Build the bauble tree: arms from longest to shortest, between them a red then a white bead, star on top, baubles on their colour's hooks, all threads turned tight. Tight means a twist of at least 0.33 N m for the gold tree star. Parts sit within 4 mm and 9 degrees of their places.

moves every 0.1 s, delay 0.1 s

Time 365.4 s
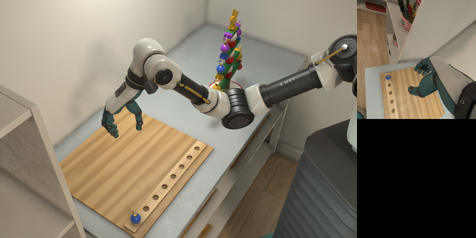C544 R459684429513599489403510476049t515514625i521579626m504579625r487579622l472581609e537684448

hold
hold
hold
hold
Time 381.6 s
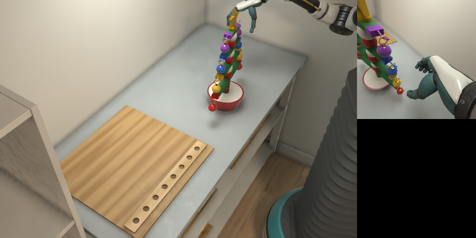C544 R560702590490596474402495520071t515504624i521589625m504590625r487590622l472591609e661688579

done
